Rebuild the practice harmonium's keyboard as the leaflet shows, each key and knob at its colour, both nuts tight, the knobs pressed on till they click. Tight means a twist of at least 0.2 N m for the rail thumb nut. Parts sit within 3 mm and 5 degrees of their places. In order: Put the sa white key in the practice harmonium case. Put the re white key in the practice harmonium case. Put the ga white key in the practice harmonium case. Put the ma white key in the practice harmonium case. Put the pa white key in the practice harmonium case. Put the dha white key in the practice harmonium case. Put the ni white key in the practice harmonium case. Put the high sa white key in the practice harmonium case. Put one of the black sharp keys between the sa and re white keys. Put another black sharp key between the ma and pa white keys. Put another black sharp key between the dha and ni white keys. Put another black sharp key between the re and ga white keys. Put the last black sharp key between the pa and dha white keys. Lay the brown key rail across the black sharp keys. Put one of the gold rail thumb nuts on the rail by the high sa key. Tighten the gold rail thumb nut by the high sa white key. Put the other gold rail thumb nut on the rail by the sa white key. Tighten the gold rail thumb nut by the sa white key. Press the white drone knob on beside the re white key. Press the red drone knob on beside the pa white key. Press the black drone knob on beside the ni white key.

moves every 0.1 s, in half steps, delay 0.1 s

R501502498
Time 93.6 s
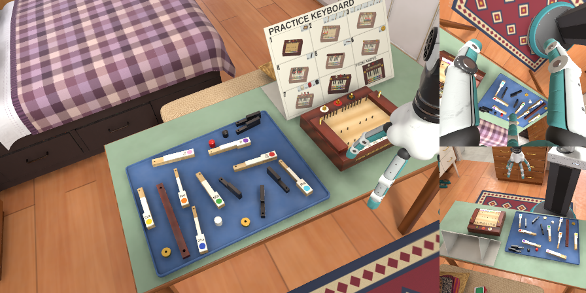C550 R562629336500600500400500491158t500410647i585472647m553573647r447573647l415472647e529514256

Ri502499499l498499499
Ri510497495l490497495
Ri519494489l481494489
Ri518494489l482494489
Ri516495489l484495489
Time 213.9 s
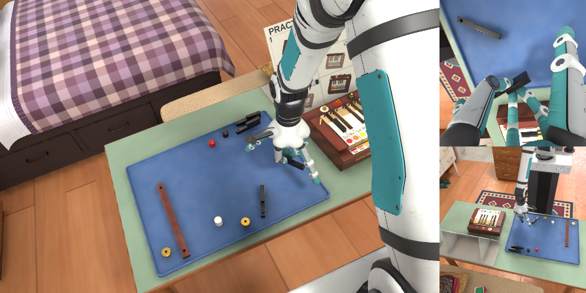C550 R523683392500600500547500588010t500488647i601467639m507511647r492511646l399467639e532536335

R561480537499416502500
R561482537502416501500i498501501l500500499
R561484537502416501500i496501502l503501502
R562484539500414500500
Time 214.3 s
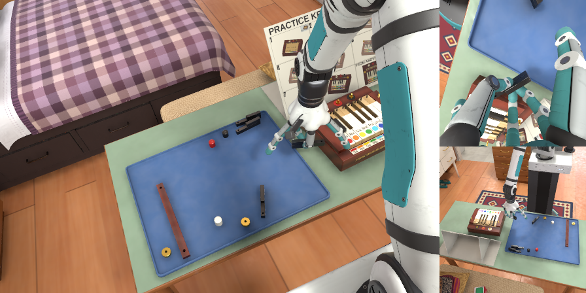C550 R536678400498600500484500599010t500488647i600468639m507511647r492511646l400467639e539537336

R564486540500414500500
R563488537500414500500
R562488539500412500500
R562490539500412500500
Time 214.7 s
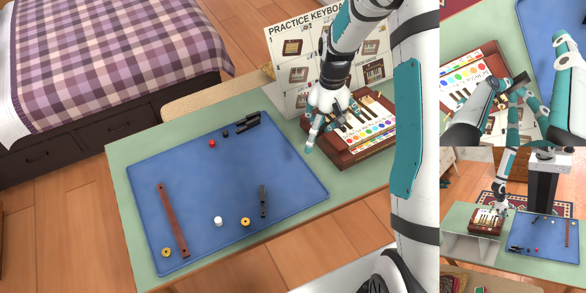C550 R550675409498600498426500568010t500488647i597468640m507511647r492511646l402468641e546540339

R565492538500412500500
R565494538500412500500
R560496539500414500500
R559498536501418498500
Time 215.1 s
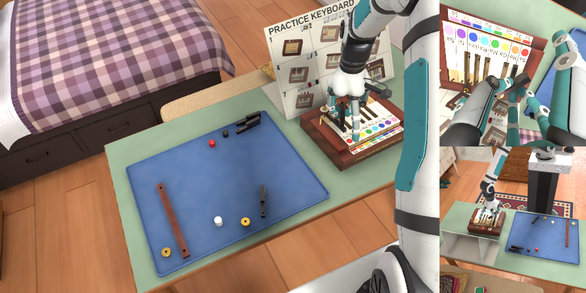C550 R564673418499600497400499507010t500488647i597468640m507511647r492511646l403468641e552546343

R554500532501426498500
R542506525500440500500
R529516518500458500500
R516526508503478499500
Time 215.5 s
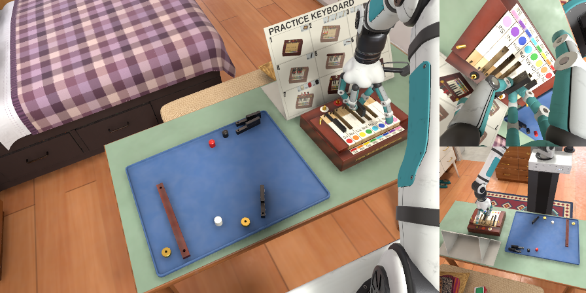C550 R574675425501600496408499462010t500488647i597468640m507511647r492511646l403468641e557552347

R506528502
R501516498
R501504498500500500500
hold
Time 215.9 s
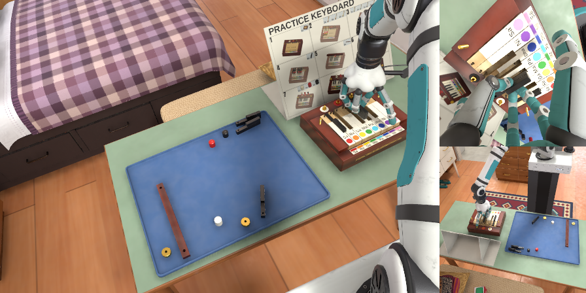C550 R574678425501600497409500459010t500488647i597468640m507511647r492511646l403468641e557554348

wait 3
R499500497
R497500497
Rt500505498m499494497r501496498
hold
